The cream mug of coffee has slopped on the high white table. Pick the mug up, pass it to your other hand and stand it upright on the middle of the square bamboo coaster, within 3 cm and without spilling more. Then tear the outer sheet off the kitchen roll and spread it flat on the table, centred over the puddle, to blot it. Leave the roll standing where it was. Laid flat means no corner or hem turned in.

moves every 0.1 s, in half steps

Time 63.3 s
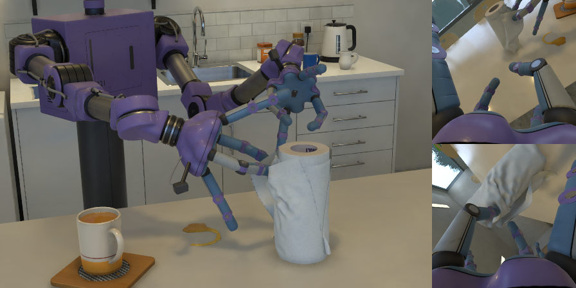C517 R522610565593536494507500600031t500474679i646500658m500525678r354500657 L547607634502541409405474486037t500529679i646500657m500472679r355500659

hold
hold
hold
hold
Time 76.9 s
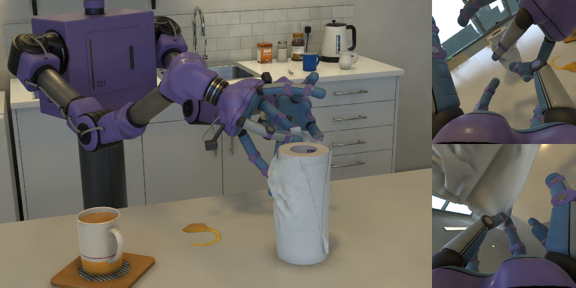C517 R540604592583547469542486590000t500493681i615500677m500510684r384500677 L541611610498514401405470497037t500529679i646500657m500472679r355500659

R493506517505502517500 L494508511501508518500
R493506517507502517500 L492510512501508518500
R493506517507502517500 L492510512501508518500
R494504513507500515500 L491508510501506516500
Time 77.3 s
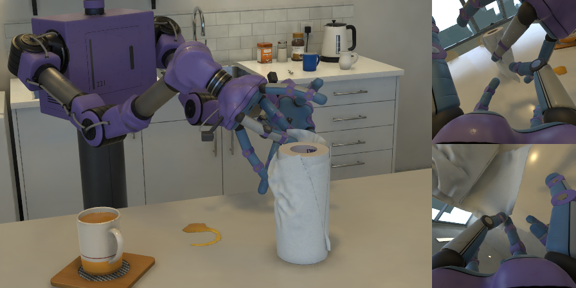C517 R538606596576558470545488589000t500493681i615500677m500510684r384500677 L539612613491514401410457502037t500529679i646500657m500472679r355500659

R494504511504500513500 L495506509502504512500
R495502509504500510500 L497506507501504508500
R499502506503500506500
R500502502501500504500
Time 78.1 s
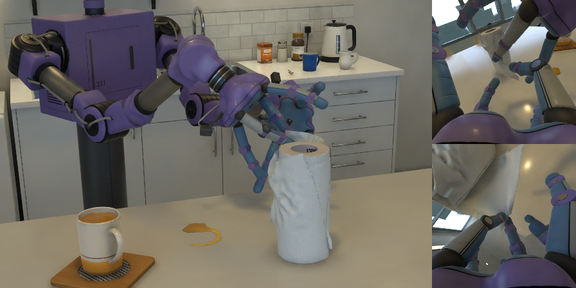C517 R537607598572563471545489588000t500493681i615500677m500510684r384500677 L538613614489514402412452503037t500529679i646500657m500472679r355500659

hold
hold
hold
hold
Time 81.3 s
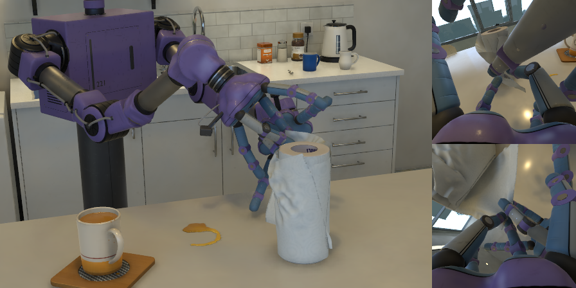C517 R537607598572563471545489588000t500493681i615500677m500510684r384500677 L537617595497510401415447497018t500519679i646500657m500482679r357500660

Lt500495500m500506499
Lt500495500m500506500
Lt500495500m500505500
Lt500495500m500505500
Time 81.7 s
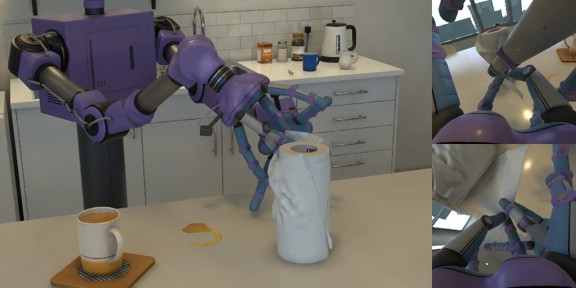C517 R537607598572563471545489588000t500493681i615500677m500510684r384500677 L537617595497510401415447497005t500513679i646500657m500488679r357500660

Lt500495500m500506500
Lt500495500m500506500
Lt500495500m500507502
Lt500493500m500508500
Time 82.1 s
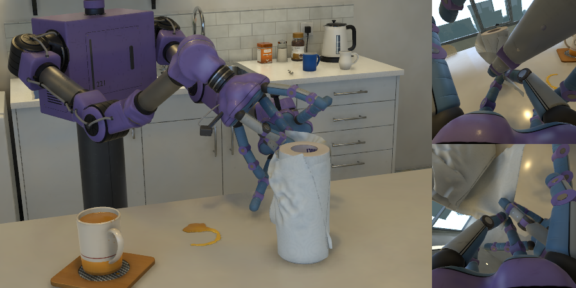C517 R537607598572563471545489588000t500493681i615500677m500510684r384500677 L537617595497510401415447497000t500509681i646500657m500491683r357500660

Lt500491499m500509498
Lt500483490i496500504m500526486r500500499
R500498502 Lt500473480i493500506m500543471r503500503
Lt500467474i493500506m500553460r507500505
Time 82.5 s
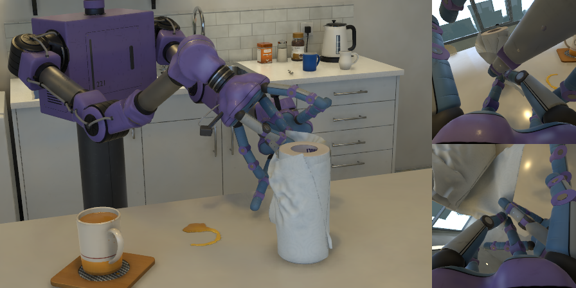C517 R537607598572563471545489588000t500493681i615500677m500510684r384500677 L537617595497510401415447497000t500509682i642500661m500493683r360500663

Li492500506r507500505
Li492500506r508500506
Li492500506r508500505
Li492500505r508500505
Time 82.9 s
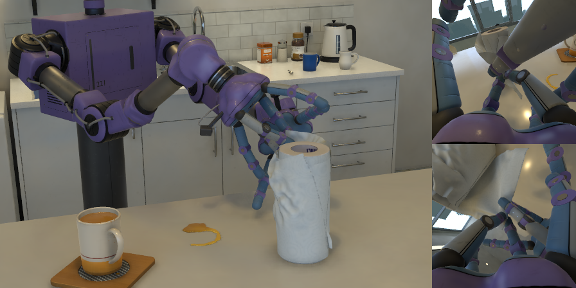C517 R537607598572563471545489588000t500493681i615500677m500510684r384500677 L537617595497510401415447497000t500510682i633500668m501493682r370500670

Li492500505r506500504
Li492500505r507500504
Li492500505
Li493500504r504500502
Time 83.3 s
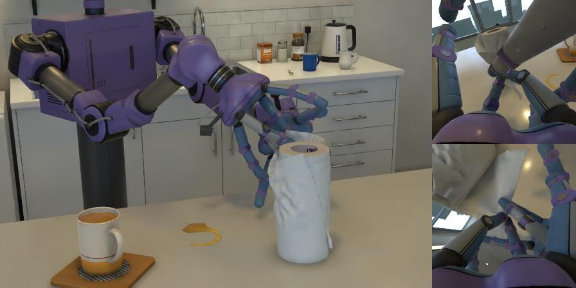C517 R537607598572563471545489588000t500493681i615500677m500510684r384500677 L537617595497510401415447497000t500510682i623500674m501493682r378500674

Li496500502r503500501
Li498500501r503500501
Li498500501r503500501
Lr504500502
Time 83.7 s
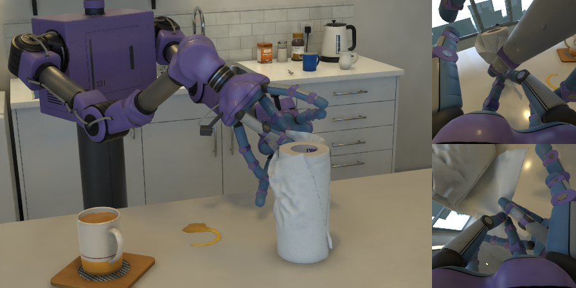C517 R537607598572563471545489588000t500493681i615500677m500510684r384500677 L537617595497510401415447497000t500510682i620500676m501493682r381500676

Lr504500502
hold
Li499500500
hold
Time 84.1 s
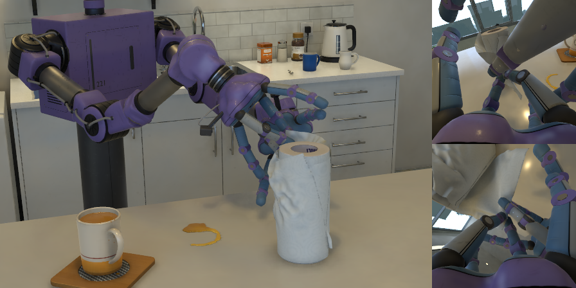C517 R537607598572563471545489588000t500493681i615500677m500510684r384500677 L537617595497510401415447497000t500510682i618500676m501493682r384500677

Li499500500
Li498500501
Li497500501
hold
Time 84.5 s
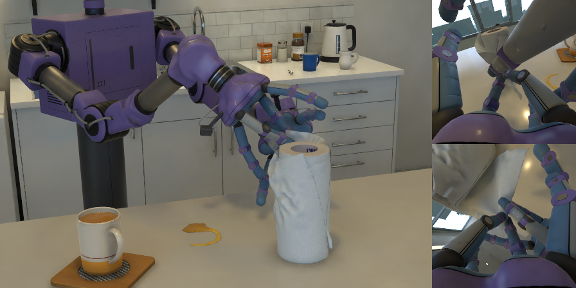C517 R537607598572563471545489588000t500493681i615500677m500510684r384500677 L537617595497510401415447497000t500510682i616500677m501493682r384500677

Li499500500
hold
hold
hold
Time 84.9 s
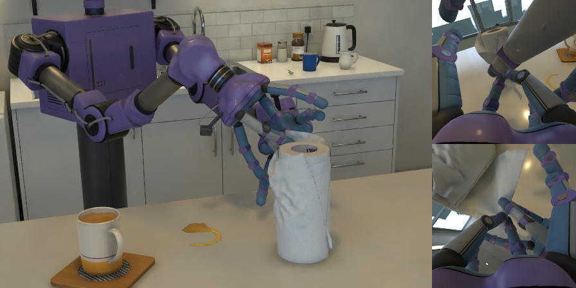C517 R537607598572563471545489588000t500493681i615500677m500510684r384500677 L537617595497510401415447497000t500510682i615500677m501493682r384500677

hold
hold
hold
hold
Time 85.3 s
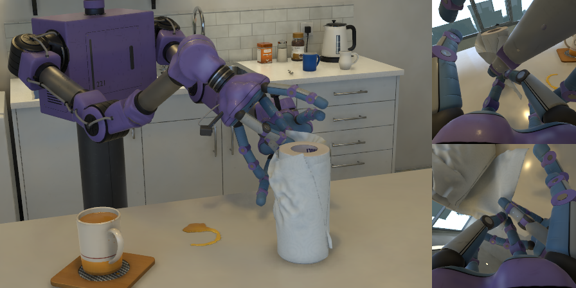C517 R537607598572563471545489588000t500493681i615500677m500510684r384500677 L537617595497510401415447497000t500510682i616500677m501493682r384500677

hold
hold
hold
hold
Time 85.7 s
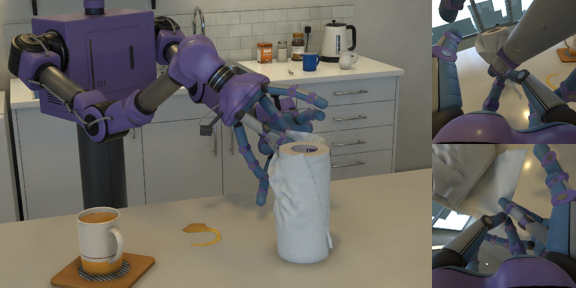C517 R537607598572563471545489588000t500493681i615500677m500510684r384500677 L537617595497510401415447497000t500510682i616500677m501493682r384500677

hold
hold
hold
hold
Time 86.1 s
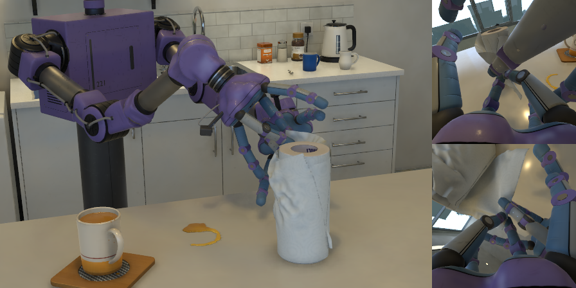C517 R537607598572563471545489588000t500493681i615500677m500510684r384500677 L537617595497510401415447497000t500510682i616500677m501493682r384500677

hold
hold
hold
hold
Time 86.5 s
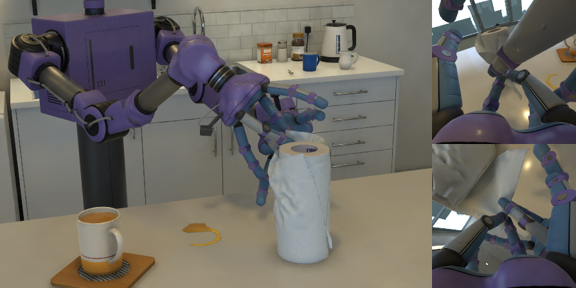C517 R537607598572563471545489588000t500493681i615500677m500510684r384500677 L537617595497510401415447497000t500510682i616500677m501493682r384500677

hold
hold
hold
hold
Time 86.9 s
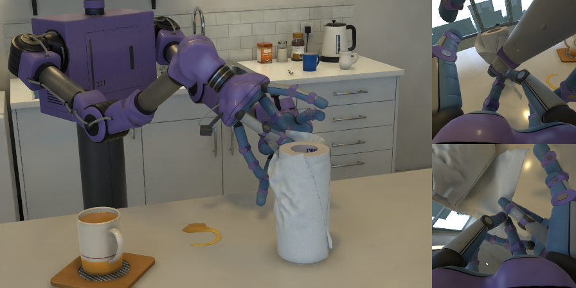C517 R537607598572563471545489588000t500493681i615500677m500510684r384500677 L537617595497510401415447497000t500510682i616500677m501493682r384500677

hold
hold
hold
hold
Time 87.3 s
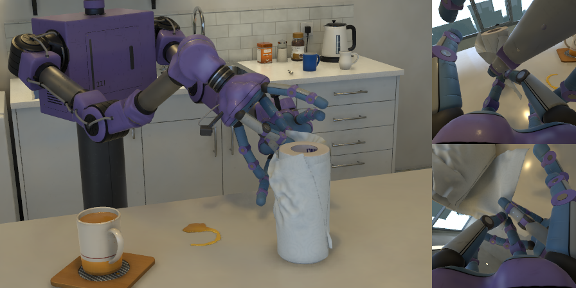C517 R537607598572563471545489588000t500493681i615500677m500510684r384500677 L537617595497510401415447497000t500510682i616500677m501494682r384500677

hold
hold
hold
hold
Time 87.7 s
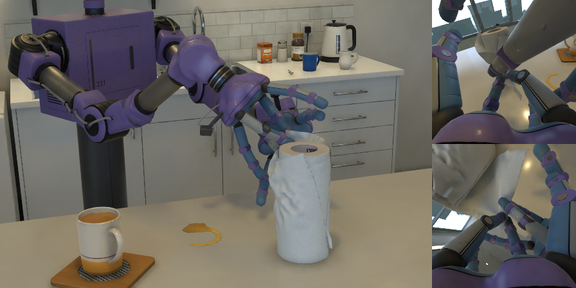C517 R537607598572563471545489588000t500493681i615500677m500510684r384500677 L537617595497510401415447497000t500510682i616500677m501494682r384500677

hold
hold
hold
hold
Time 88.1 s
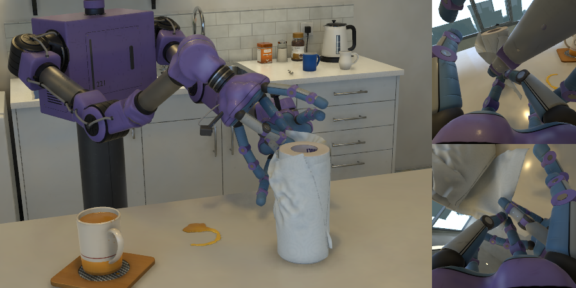C517 R537607598572563471545489588000t500493681i615500677m500510684r384500677 L537617595497510401415447497000t500510682i616500677m501494682r384500677

hold
hold
hold
hold
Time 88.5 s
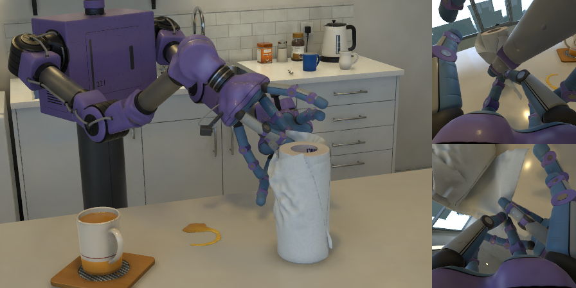C517 R537607598572563471545489588000t500493681i615500677m500510684r384500677 L537617595497510401415447497000t500510682i616500677m501494682r384500677

hold
hold
hold
hold
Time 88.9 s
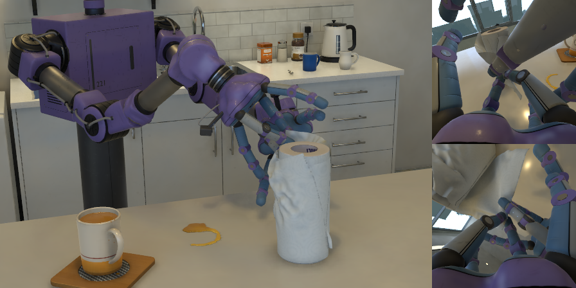C517 R537607598572563471545489588000t500493681i615500677m500510684r384500677 L537617595497510401415447497000t500510682i616500677m501494682r384500677

hold
Rt500533476
Rt500522483i507500497m500462472r494500497
Rt500498494i520500489m500492489r480500489
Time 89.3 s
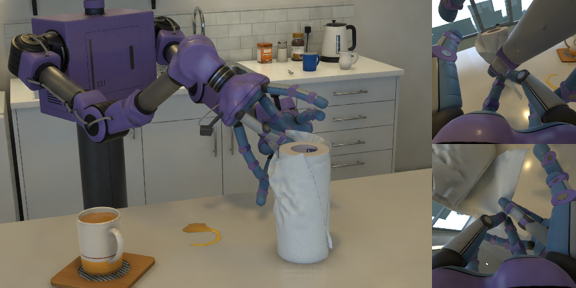C517 R537607598572563471545489588000t500492681i619500676m500509683r381500675 L537617595497510401415447497000t500510682i616500677m501494682r384500677

Rt500479498m500519496r478500487
Rt500477500i520500487m500525496r479500486
Rt500475500i515500489m499530499r486500489
Rt500489500i511500491m499515501
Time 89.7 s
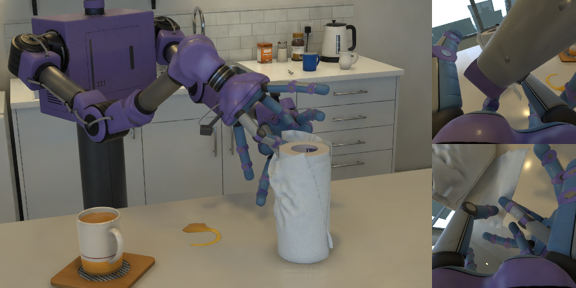C517 R537606598572563471545489588045t500467678i643500660m500532677r357500660 L537617595497510401415447497000t500510682i616500677m501494682r384500677

Rt500497500m500504501
hold
Ri503500497
Rt500501500m500499500
